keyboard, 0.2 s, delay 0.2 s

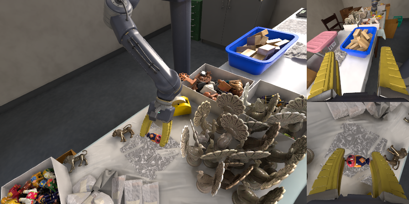R -87 564 337, -37 80 -47, -86 -10 50, 71. L 708 364 1154, -43 31 -85, -88 9 47, 110. Camera 613, -11 71 69, 99 15 0

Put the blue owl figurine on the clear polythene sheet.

R> a23 f4 s17 e7 x4
